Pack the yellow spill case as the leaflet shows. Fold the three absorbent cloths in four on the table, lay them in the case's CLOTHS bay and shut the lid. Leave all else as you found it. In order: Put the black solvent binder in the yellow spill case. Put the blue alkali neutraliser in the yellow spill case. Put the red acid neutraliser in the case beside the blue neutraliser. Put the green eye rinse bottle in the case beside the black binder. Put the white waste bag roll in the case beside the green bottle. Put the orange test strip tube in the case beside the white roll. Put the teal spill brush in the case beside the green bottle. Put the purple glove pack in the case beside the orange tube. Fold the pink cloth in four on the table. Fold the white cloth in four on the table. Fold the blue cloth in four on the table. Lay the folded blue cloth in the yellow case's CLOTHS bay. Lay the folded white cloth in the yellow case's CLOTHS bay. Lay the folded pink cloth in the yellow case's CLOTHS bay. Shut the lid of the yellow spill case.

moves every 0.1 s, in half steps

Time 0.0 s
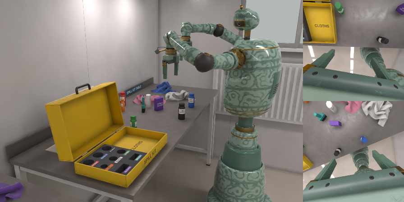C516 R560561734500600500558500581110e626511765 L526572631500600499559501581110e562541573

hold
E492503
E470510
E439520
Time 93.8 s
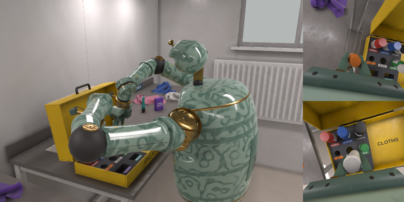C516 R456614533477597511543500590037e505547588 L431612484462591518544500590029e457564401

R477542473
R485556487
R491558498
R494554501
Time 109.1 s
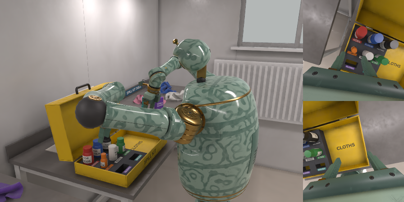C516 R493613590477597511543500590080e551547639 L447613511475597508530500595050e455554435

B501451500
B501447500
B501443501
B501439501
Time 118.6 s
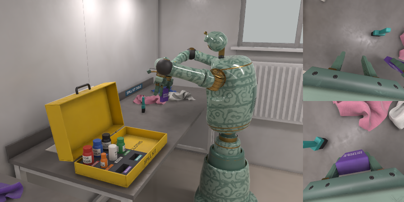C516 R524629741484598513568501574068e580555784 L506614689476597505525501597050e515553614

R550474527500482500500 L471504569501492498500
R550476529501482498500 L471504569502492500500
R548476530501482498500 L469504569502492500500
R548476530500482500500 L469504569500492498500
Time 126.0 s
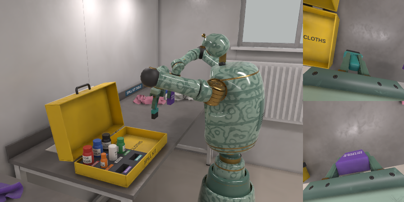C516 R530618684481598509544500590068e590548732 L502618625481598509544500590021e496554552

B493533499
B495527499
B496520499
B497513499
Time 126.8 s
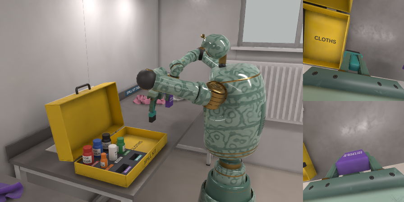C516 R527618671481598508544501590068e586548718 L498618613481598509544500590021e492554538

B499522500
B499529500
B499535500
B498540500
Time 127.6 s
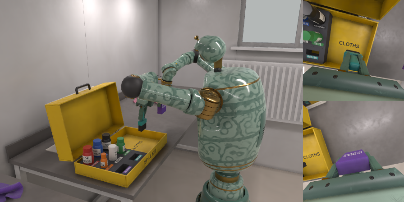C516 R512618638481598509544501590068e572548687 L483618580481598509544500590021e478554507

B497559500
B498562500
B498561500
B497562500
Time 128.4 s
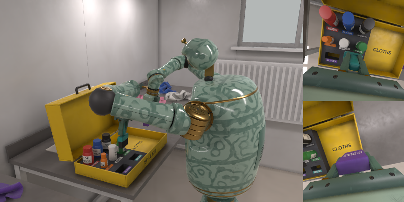C516 R491618590481598509544500590068e551548639 L462618532481598509544500590021e457554460

B498550501
B498546501
B498541500
B499535500
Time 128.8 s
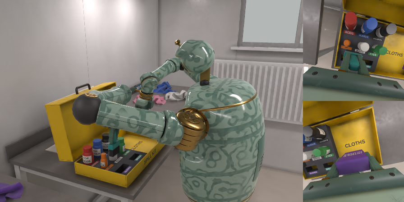C516 R483618572481598509544500590068e543548621 L454618514481598510544500590021e449554441

B499529500
B499523500
B499517500
B499510500
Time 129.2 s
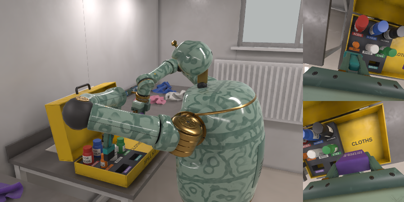C516 R479618564481598509544500590068e539548611 L451618506481598509544500590021e445554431

hold
hold
R516500513 L514498498
R528500520 L527500493
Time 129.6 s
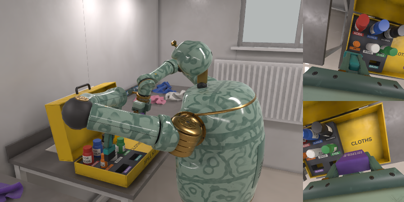C516 R481618566481598508544501590068e540548611 L452618505481598509544500590021e445554431

R543498530 L541498491
R553500538 L550500493500498498500
R552500540 L551502507
R543500539 L548504527
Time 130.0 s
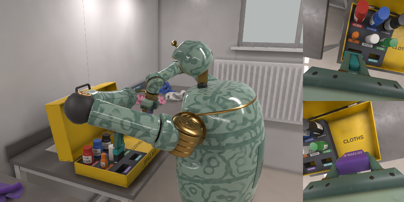C516 R492618573481598508544501590068e552550617 L463618506481598509543500590021e445551434

R534500535 L543506547
R526498530 L539508562
R522498529 L536508569
R522500529 L534508570
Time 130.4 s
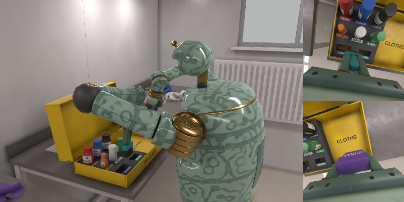C516 R497618580481598508544501590068e562552620 L471620519481598508543500590021e447549450

R522500529 L534510570e516506577
R522498528 L531510566e517516574
R516498521 L524518552
R509498512 L516528531
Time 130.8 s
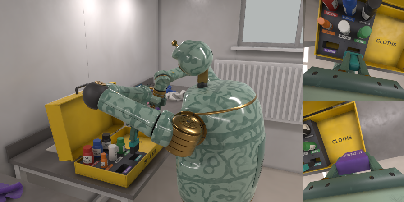C516 R501618586481598508544501590068e570555622 L477624532481598508543500590021e451551466

L507530513
L501526504
L500514500
hold
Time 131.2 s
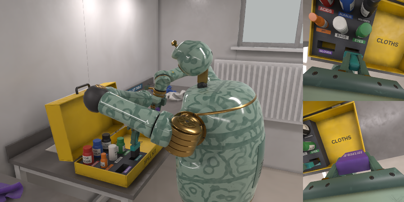C516 R501618586481598508544501590068e571555622 L477629533482598509543500590021e451555468

hold
L500500498
L497502497
L493506498
L493506498
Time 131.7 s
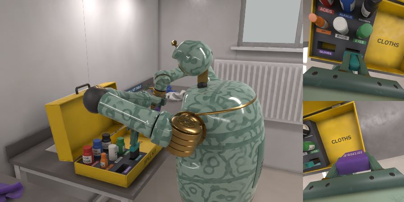C516 R501618586481598508544501590068e571555622 L476630532482598509543500590021e450555468

L496508499
L500510498
L500510498
L502508500
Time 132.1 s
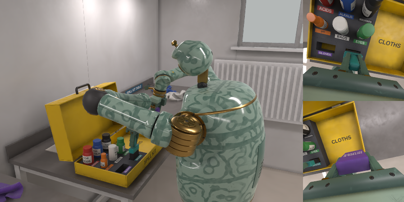C516 R501618586481598508544501590068e571555622 L476632532482598509543500590021e450557468

L500508500
L500510500
L502510500
L502508500
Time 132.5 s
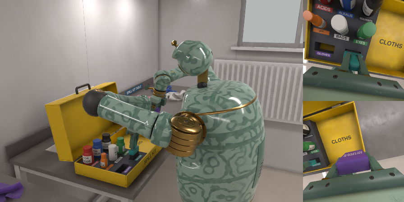C516 R501618586481598508544501590068e571555622 L476634532482598509543500590021e450558468

L501508498
L500510498
L500510500
L500508500
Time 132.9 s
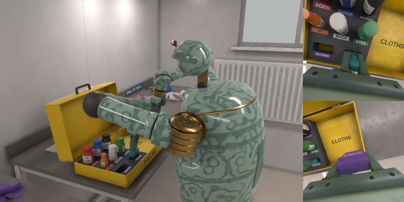C516 R501618586481598508544501590068e571555622 L476636532482598509543500590021e449560469

L502508500
L502510500
L502510500
L500508498
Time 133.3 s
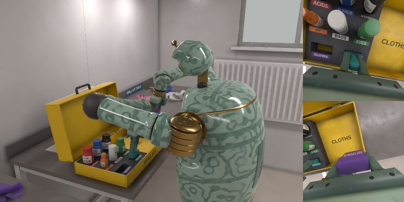C516 R501618586481598508544501590068e571555622 L476638532482598509543500590021e449561469

L500508498
L502510500
L502510500500500502500
L500508500
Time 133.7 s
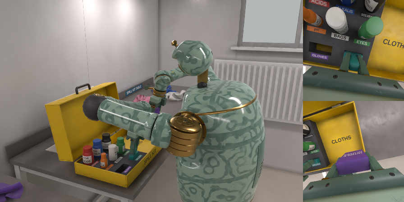C516 R501618586481598508544501590068e571555622 L476640532481598509543500590021e449563470

L500498500500500500500
hold
hold
L501500498
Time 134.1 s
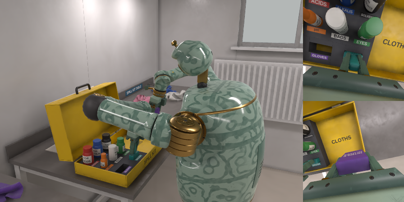C516 R501618586481598508544501590068e571555622 L476640532481598509543500590021e449563470

hold
hold
L500500500500500500515
hold
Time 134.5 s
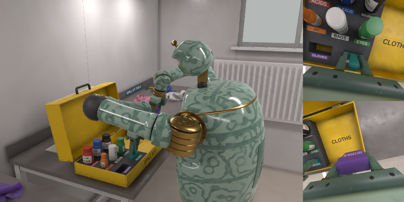C516 R501618586481598508544501590068e571555622 L476640532481598509543500590036e449563469

hold
L501498498498500500500
hold
hold
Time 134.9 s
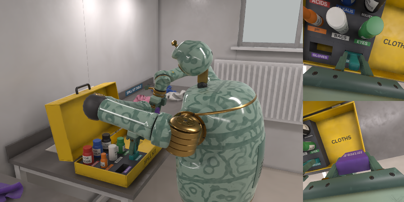C516 R501618586481598508544501590068e571555622 L476640532481598508543500590036e449562470

L504486499
L505468497
L511450495
L513438495
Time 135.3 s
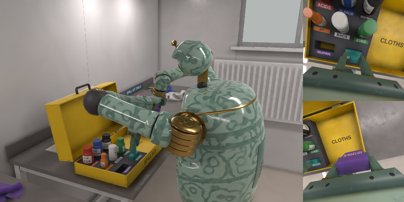C516 R501618586481598508544501590068e571555622 L478632531481598509543500590036e450558469

L513434495
L513436495
L511452495
L507468496
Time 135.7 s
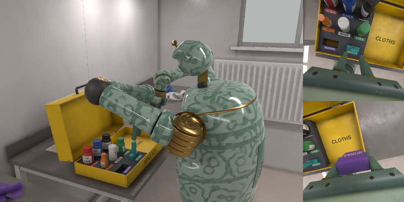C516 R501618586481598508544501590068e571555622 L480621530481598509543500590036e452548467

L503484497500500500500
hold
hold
R494494483 L490498486
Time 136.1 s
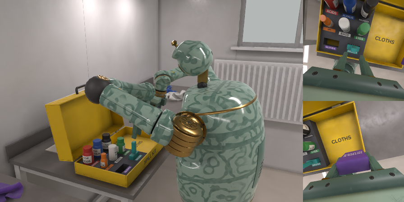C516 R501618586481598508544501590068e571555622 L480619530481598509543500590036e453546466

R487490466 L480498470
R481486449 L467498453e478508446
R476482438500498500500 L460498442500500500503e474512430
R473480428 L459496436
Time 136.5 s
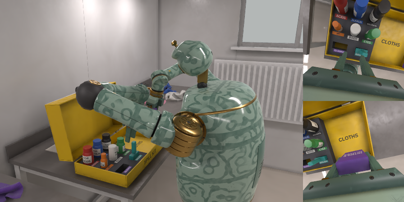C516 R496615574481598509544500590068e560550619 L472619520481598509543500590039e449548455

R473480426 L456494433
R472480425500498500500 L453496431
R470480425 L453496431
R471482427 L456496433
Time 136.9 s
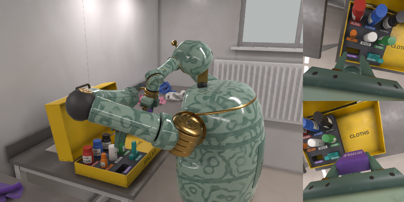C516 R490611558482598509543499590068e544544611 L462618505481598509543500590039e446550436

R469486427498498500500 L458498434
R467492428 L458498434
R465496427 L458498432
R463496427 L460500434
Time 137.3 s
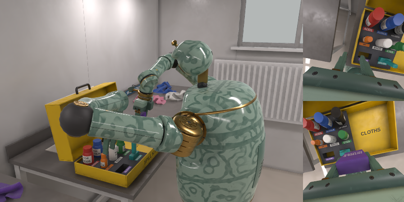C516 R482609542482598509542500591068e529541601 L453618491481598509543500590039e447554418

R463498427 L461500436
R465498428 L460500434
R463498429 L460500434
R463500427 L460498434
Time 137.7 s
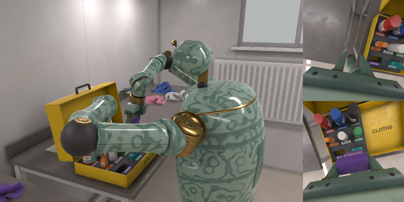C516 R474609527482598509542500591068e517540587 L444618477481598509543500590039e453559401

R463500427 L460498434
R463500429 L461500436500500500500
R464504433 L464500439
R472520447 L471498452
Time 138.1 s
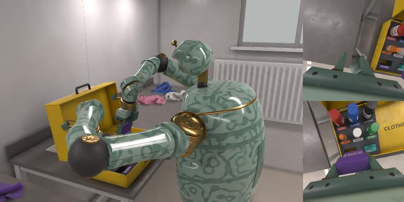C516 R466610512482598509542500591068e508541572 L436618463481598509543500590039e460565388

R480538464 L481498466
R489556482 L489498482
R497570495
R502568500 L500500500
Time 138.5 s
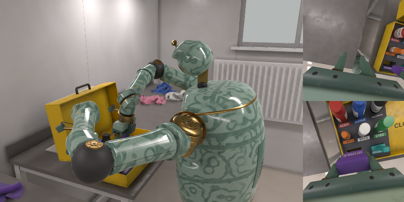C516 R464623508481598509542500591068e503548567 L433618460481598509543500590039e463567385

R502560501
R500544500
R500530500
R502514500
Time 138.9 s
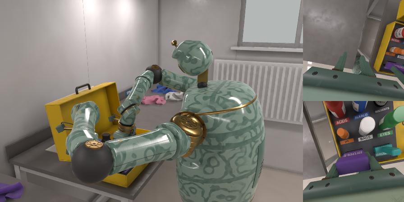C516 R464632508481598509542500591068e501554566 L433618460481598509543500590039e463567385

R502504501
hold
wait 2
R502500500
R502502500500498500500
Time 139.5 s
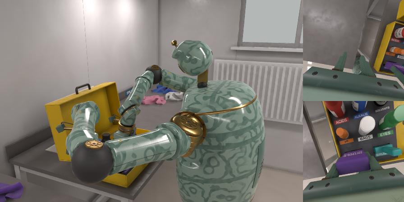C516 R464633508481598509542500591068e500554566 L433618460481598509543500590039e463567385

R502504500
R502508501
R502510500
R500508500
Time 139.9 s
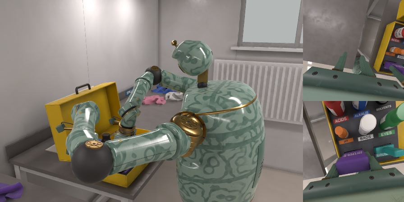C516 R464635508481598509541500591068e500556566 L433618460481598509543500590039e463567385

R500508500
R500508500
R502508500
R502510500
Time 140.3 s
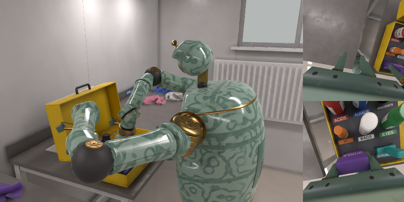C516 R464637508481598509541500591068e500557566 L433618460481598509543500590039e463567385

R502510500
R500510500
R500508500
R502508500
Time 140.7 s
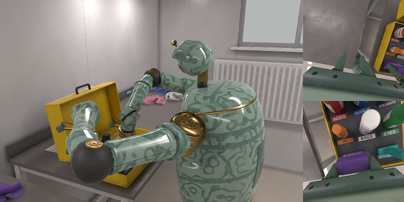C516 R464639508481598509541500591068e499558566 L433618460481598509543500590039e463567385

R502508500
R500508500
R500510502
R502510501
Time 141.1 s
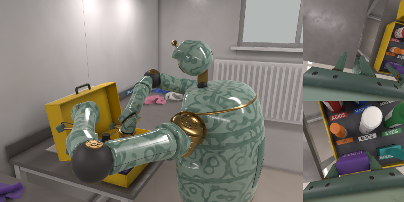C516 R464641508481598509541500591068e499559566 L433618460481598509543500590039e463567385

R502510500
R500508500
R500508500
R502510500
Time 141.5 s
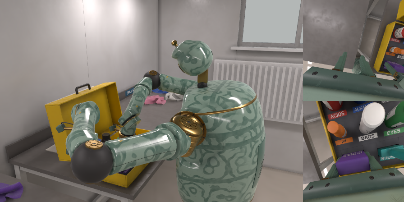C516 R464643508481598509541500591068e499561566 L433618460481598509543500590039e463567385

R502510500
R500508500
R500498500
hold
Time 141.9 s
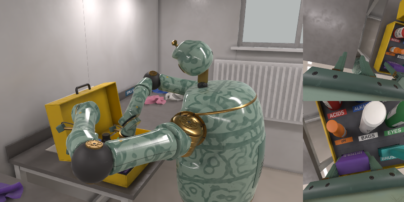C516 R464644508481598509541500591068e498561565 L433618460481598509543500590039e463567385

hold
hold
hold
hold
R502500500500500500510
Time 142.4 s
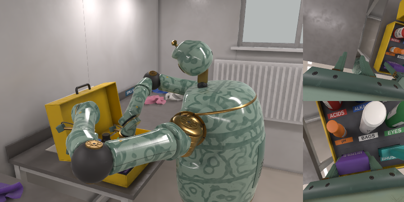C516 R464644508481598509541500591068e499561565 L433618460481598509543500590039e463567385

hold
hold
hold
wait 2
R504482499
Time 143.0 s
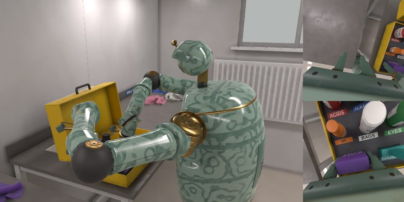C516 R464644508481598509541500591078e498561565 L433618460481598509543500590039e463567385

R508464498
R512446497
R513436495
R515430496
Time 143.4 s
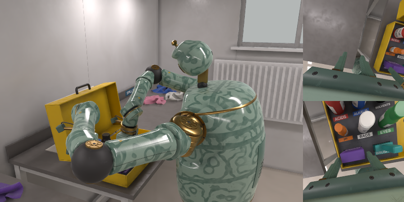C516 R467631507481598508541500591078e500554566 L433618460481598509543500590039e463567385

R516428500500500500497
R520444522
R522462546500500500496
R524478562
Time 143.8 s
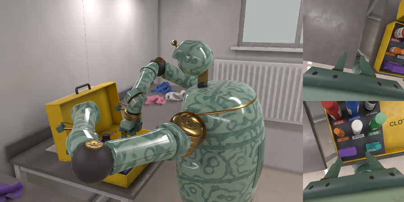C516 R471621514480598508541501591073e505546572 L433618460481598509543500590039e463567385

R525486572501502498496
R523488575
R525488574
R526488576500502500497
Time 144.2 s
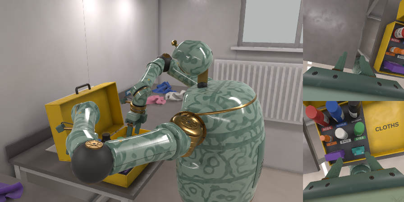C516 R476618530481598508542500591066e514543586 L433618460481598509543500590039e463567385

R524488576500502500494
R526488576
R526488576502502500497
R526488576
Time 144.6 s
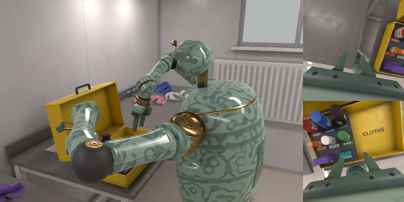C516 R481615546481598508543501590060e527542599 L433618460481598509543500590039e463567385

R524488576502502500497
R524488576
R526488576502500500497
R526486576
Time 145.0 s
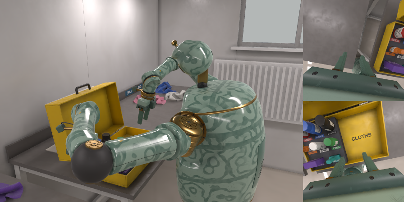C516 R487613563481598509543500590054e542543610 L433618460481598509543500590039e463567385

R525488574500502500500
R521490567
R519490557502502500496
R514492540
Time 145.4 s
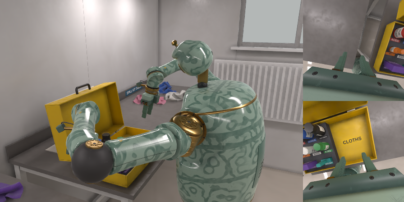C516 R491611576481598509544501590050e556545616 L434618460481598509543500590039e463567385

R509494529
R504498515
R501498506
hold
hold
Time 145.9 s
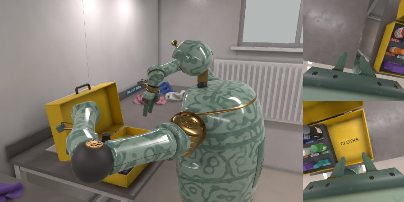C516 R492610579481598509544500590050e559546617 L433618460481598509543500590039e463567385

E499500
E485502
E465505
E450508
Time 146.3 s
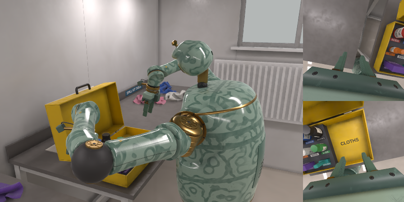C516 R492610579481598509544500590050e559546617 L434618460481598509543500590039e463567385

E456507
hold
hold
hold
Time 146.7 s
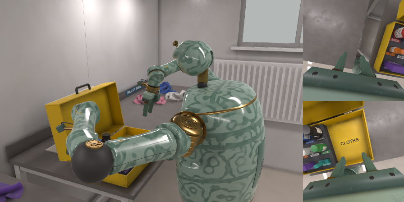C516 R492610579481598509544500590050e559546617 L434618460481598509543500590039e463567385

hold
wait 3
B500499500
B500496500
B500493501
